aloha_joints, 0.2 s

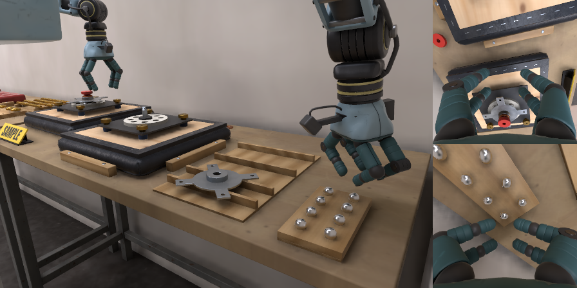R joints 47 103 -85 99 88 -45 -50, 311 -576 45, 11 -8 -99, 64 76 1, 23, tips 19 -20 109, 19 20 109, -19 19 109, -19 -19 109. L joints 100 61 -112 121 -93 76 -133, 403 224 150, 0 0 -100, -98 21 0, 49, tips 18 33 131, 19 -33 131, -19 -33 131, -19 33 131. Torso joints 739. Base. Camera -182 -669 255, 76 58 -30, 60 -80 -3
[1.746, 1.069, -1.950, 2.112, -1.619, 1.332, -2.320, 0.44, 0.018, 0.033, 0.131, 0.019, -0.033, 0.131, -0.019, -0.033, 0.131, -0.019, 0.033, 0.131, 0.813, 1.793, -1.481, 1.731, 1.531, -0.786, -0.875, 0.21, 0.019, -0.020, 0.109, 0.019, 0.020, 0.109, -0.019, 0.019, 0.109, -0.019, -0.019, 0.109, 0.739, 0.000, 0.000, 0.000]

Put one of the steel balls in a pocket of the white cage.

[1.747, 1.069, -1.951, 2.113, -1.619, 1.333, -2.319, 0.44, 0.018, 0.033, 0.131, 0.019, -0.033, 0.131, -0.019, -0.033, 0.132, -0.019, 0.032, 0.132, 0.803, 1.730, -1.491, 1.646, 1.537, -0.765, -0.899, 0.21, 0.019, -0.020, 0.110, 0.019, 0.020, 0.109, -0.019, 0.019, 0.110, -0.019, -0.020, 0.110, 0.739, 0.000, 0.000, 0.000]
